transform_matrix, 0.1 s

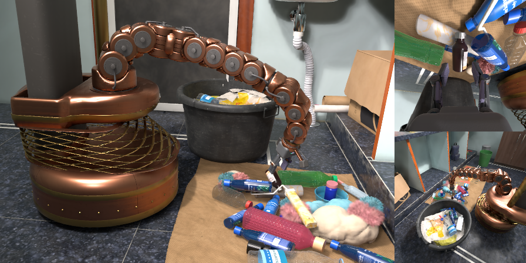R 668 53 134, -23 32 -92, -79 -61 -1, 51. Camera 498 -1346 808, -10 93 -36, 99 11 2
matrix: 0.564 -0.794 -0.226 0.668 -0.728 -0.607 0.319 0.053 -0.391 -0.015 -0.920 0.134; gripper: 0.051

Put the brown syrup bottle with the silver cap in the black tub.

matrix: 0.493 -0.837 -0.237 0.665 -0.755 -0.547 0.363 0.056 -0.433 0.000 -0.901 0.123
